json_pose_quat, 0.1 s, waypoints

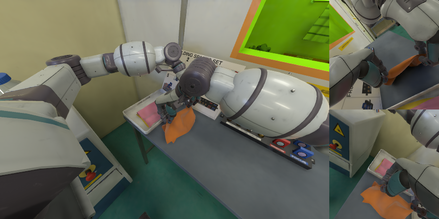R 475 258 101, 1 -13 -99, 2 99 -13, 0, tips 22 50 153, 29 69 154, 6 67 153. L 631 252 99, 0 -13 -99, 1 99 -13, 0, tips 21 -49 152, 30 -67 154, 6 -66 153. Base. Head 42 45. Camera 225 55 487, 53 47 -71, 67 -74 0
{"right": {"position": [0.475, 0.258, 0.101], "rotation": [0.003, 0.009, 0.998, -0.065], "gripper": 0.000, "thumb": [0.022, 0.050, 0.153], "index": [0.029, 0.069, 0.154], "middle": [0.006, 0.067, 0.153]}, "left": {"position": [0.631, 0.252, 0.099], "rotation": [0.001, -0.007, -0.998, 0.066], "gripper": 0.000, "thumb": [0.021, -0.049, 0.152], "index": [0.030, -0.067, 0.154], "middle": [0.006, -0.066, 0.153]}, "base": [0.000, 0.000, 0.000], "head": [0.732, 0.786]}

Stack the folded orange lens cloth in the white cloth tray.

{"right": {"position": [0.475, 0.268, 0.099], "rotation": [0.004, 0.009, 0.998, -0.063], "thumb": [0.022, 0.056, 0.151], "index": [0.029, 0.063, 0.152]}, "left": {"position": [0.631, 0.262, 0.097], "rotation": [0.001, -0.007, -0.998, 0.064], "thumb": [0.022, -0.054, 0.150], "index": [0.030, -0.063, 0.153], "middle": [0.006, -0.065, 0.153]}, "head": [0.720, 0.783]}
